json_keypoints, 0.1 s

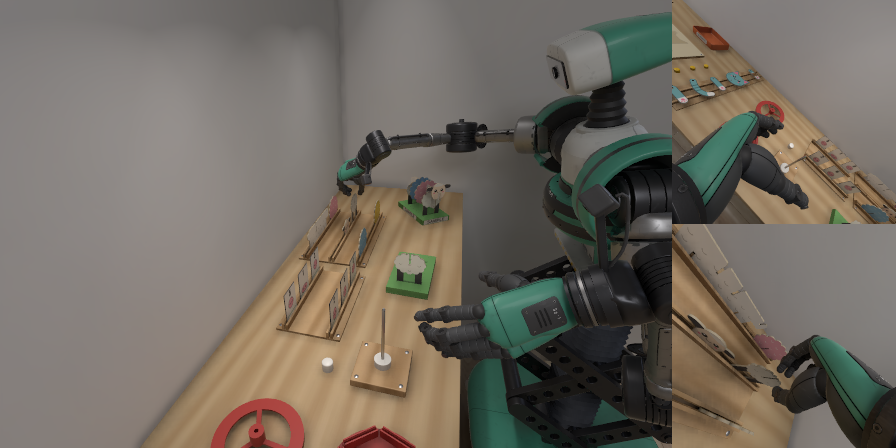R 644 -216 108, -7 -51 -86, 100 -8 -4, 21, tips 14 29 124, 21 64 125, 4 65 125, -10 40 66, -21 39 60. L 366 444 237, 57 -69 -45, -69 -70 20, 96, tips 15 12 123, 21 -106 124, 4 -106 125, -13 -107 122, -28 -104 102. Base. Camera 414 872 561, 23 -86 -45, -97 -24 -4
{"right": {"points": [652.8, -155.5, 211.2, 623.6, -214.5, 108.8, 664.1, -217.7, 107.2], "thumb": [14.1, 28.9, 124.2], "index": [20.9, 64.2, 125.3], "middle": [4.1, 64.8, 125.1], "ring": [-9.7, 39.9, 66.0], "little": [-21.3, 39.2, 59.6]}, "left": {"points": [297.7, 526.5, 290.8, 325.9, 403.4, 248.3, 405.7, 484.3, 224.9], "thumb": [15.1, 12.0, 123.1], "index": [21.1, -105.6, 124.2], "middle": [4.0, -106.2, 125.3], "ring": [-12.6, -106.9, 121.5], "little": [-28.1, -104.4, 102.2]}, "base": [0.0, 0.0, 0.000]}

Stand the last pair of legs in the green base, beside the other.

{"right": {"points": [652.5, -156.0, 189.8, 623.4, -215.0, 87.4, 663.9, -218.2, 85.8], "thumb": [14.7, 29.7, 124.3], "middle": [4.1, 64.9, 125.2], "ring": [-9.8, 40.1, 65.6], "little": [-21.1, 39.2, 59.7]}, "left": {"points": [297.9, 526.4, 290.7, 326.1, 403.3, 248.1, 405.8, 484.3, 224.8]}, "base": [0.0, 0.1, 0.000]}
